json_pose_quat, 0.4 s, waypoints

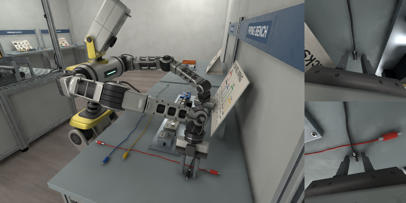R 584 -262 15, -1 -34 -94, 100 -5 1, 36. L 610 209 17, 13 32 -94, -95 31 -2, 36. Base. Camera 618 -703 497, -33 85 -42, 93 36 -2
{"right": {"position": [0.584, -0.262, 0.015], "rotation": [0.121, 0.714, 0.678, -0.123], "gripper": 0.036}, "left": {"position": [0.610, 0.209, 0.017], "rotation": [0.148, -0.578, 0.797, 0.096], "gripper": 0.036}, "base": [0.000, 0.000, 0.000]}

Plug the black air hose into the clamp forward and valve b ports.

{"right": {"position": [0.584, -0.261, 0.015], "rotation": [0.120, 0.714, 0.678, -0.123], "gripper": 0.000}, "left": {"position": [0.610, 0.210, 0.014], "rotation": [0.141, -0.574, 0.800, 0.101], "gripper": 0.000}}
